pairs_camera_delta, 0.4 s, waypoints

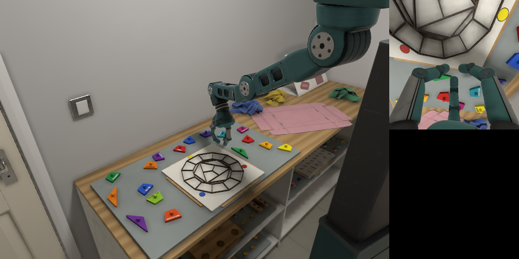R 131 52 1259, 3 85 53, -41 -48 78, 22, tips 0 -20 153, 17 10 152, -17 10 152. Base. Camera 785, -4 -86 -51

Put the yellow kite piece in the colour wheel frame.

position x=+72 y=+1 z=+37 rotation rx=+5.3 ry=+23.0 rz=+12.2 grip=+1 thumb thumb_x=+0 thumb_y=+0 thumb_z=+0 index index_x=+0 index_y=+0 index_z=+0 middle middle_x=+0 middle_y=+0 middle_z=+0 | base forward=+0 left=+0 turn_left=+0.0
